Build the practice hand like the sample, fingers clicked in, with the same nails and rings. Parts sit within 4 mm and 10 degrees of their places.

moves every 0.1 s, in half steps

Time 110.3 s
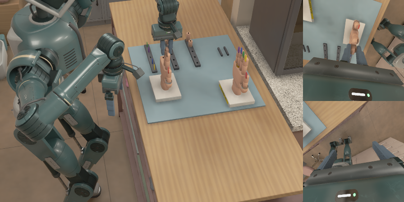C545 R472753504500600499485499401110e420731462 L514782600500600501402501480018e485725669

hold
hold
hold
hold
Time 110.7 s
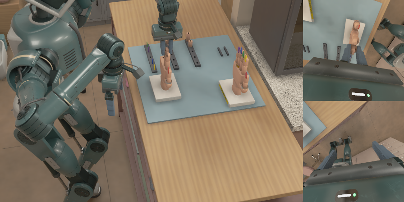C545 R472753505500600499485499401110e420731462 L514782600500600501402501480018e485725670

hold
hold
hold
L500504500
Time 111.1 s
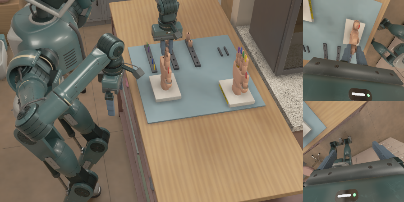C545 R472753505500600499485499401110e420731462 L515782600500600501402501480018e485725670

L500506500
L500508500
L500508500500500500514
L500506500
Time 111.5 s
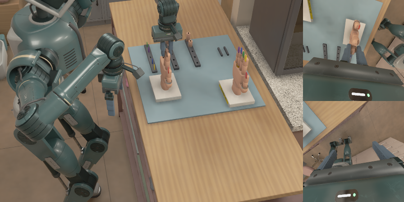C545 R472753505500600499485499401110e420731462 L514784600500600501402501480022e485726670

hold
hold
hold
L500494500
L500486500
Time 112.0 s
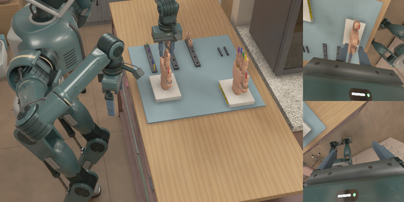C545 R472753505500600499485499401110e420731462 L514783600500600501402501480032e485726670

L499470502
L502458507e489478500
L509458527
L516470552
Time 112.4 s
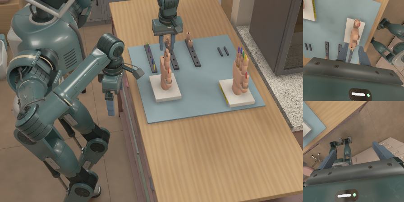C545 R472754504500600499485499401110e420731462 L515776603501600501402501480032e483723671

L526492577
L532514594
L534528599e478522562
L534534599e477522558
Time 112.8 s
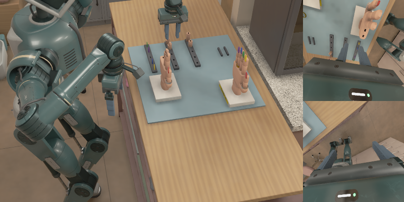C545 R472753505500600499485499401110e420731462 L522777621500600500402500480032e479727683

L534538595e479528552
L534544595e479532548
L535546596e479532541
L534546593e482530536
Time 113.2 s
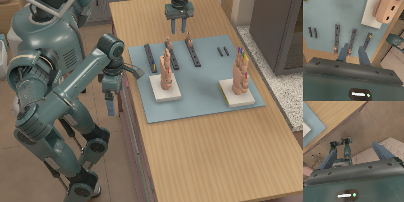C545 R472754505500600499485499401110e420731462 L529786642500600500402500480032e475733694

L532548592e483530532
L532550592e485528526
L531552592e487528523
L529552589e488526519
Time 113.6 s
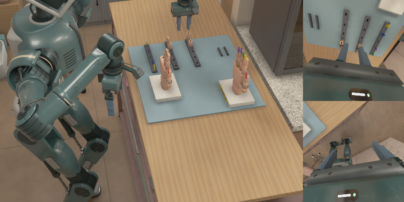C545 R472753505500600499485499401110e420731462 L537797662500600500402500480032e471739700

L528554588e492526514
L529552585e497524507
L523548572e501520503
L517540554
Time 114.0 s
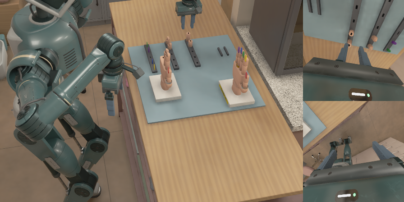C545 R472753505500600499485499401110e420731462 L542808679500600500402500480032e471745702

L510538530
L505536510
L502528501
L500518500
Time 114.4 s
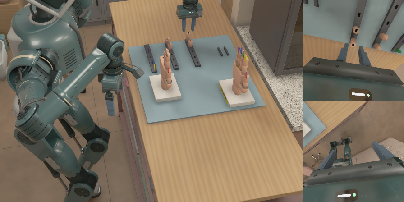C545 R472753505500600499485499401110e420731462 L544815683500600500402500480032e472748701

hold
hold
hold
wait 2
L501506498
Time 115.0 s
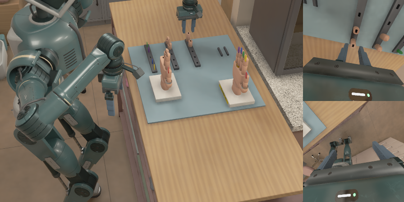C545 R472753505500600499485499401110e420731462 L544816683500600500402500480032e472748701

L501514498
L503526499
L503534499
L503530499499500497500
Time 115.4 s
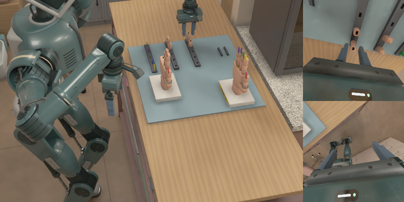C545 R472753505500600499485499401110e420731462 L544821683500600500402500480032e473750701

L501518498
L501508498
hold
hold
